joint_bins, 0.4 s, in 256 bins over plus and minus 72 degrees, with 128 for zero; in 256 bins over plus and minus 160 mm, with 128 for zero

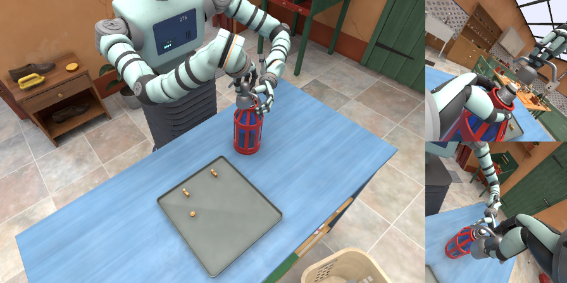R joints 86 24 -17 63 141 -143 6, 541 -52 320, 0 0 -100, -24 97 0, 20, tips 13 22 104, 18 54 105, 3 56 105. L joints 47 48 -46 108 67 -13 88, 515 7 210, -9 -99 -9, -100 9 0, 50, tips 13 -10 104, 18 -71 105, 4 -75 105. Torso joints 243. Base. Camera 965 -459 812, -52 35 -78, 61 79 -6

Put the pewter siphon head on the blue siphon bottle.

135 122 116 121 141 127 115 17 128 128 128 128 127 127 128 127 128 128 128 128 128 128 128 128 112 128 128 128 128 128 128 128 128 128 128 128 128 128
